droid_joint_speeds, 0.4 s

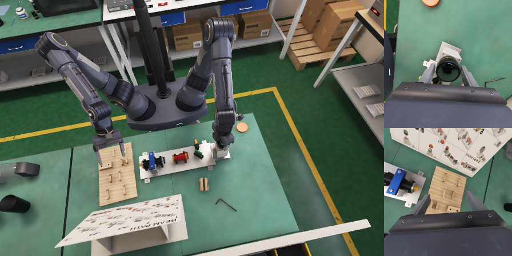R joints -60 -12 -49 132 -64 42 21, 392 -261 174, 54 -10 -84, 36 -87 34, 90. L joints -28 17 -30 112 -15 54 115, 398 238 122, 0 0 -100, 95 30 0, 63. Torso joints 497. Base. Camera 820 74 1049, -50 4 -87, 18 98 -6

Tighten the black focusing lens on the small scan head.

[0.00, 0.00, 0.00, 0.00, 0.00, 0.00, 0.00, 0.18, -0.30, 0.08, -0.38, -0.01, 0.18, -0.02, 1.88, 0.79, 0.000, 0.000, 0.000, 0.000]
